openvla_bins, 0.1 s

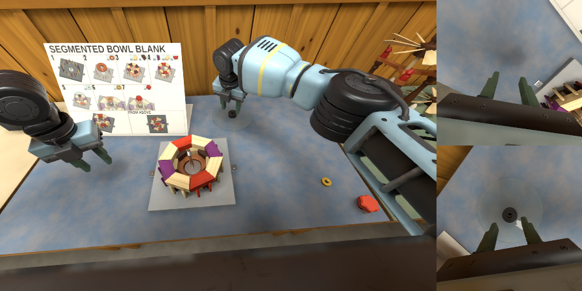R 50 -147 613, 9 47 88, 89 36 -28, 49. L -329 48 423, 0 60 80, 90 -35 26, 43. Base. Head -4 53. Camera 456, 0 -61 -80

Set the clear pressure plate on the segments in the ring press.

129 127 129 128 126 128 114 128 128 128 128 128 128 100 128 128 128 128 128
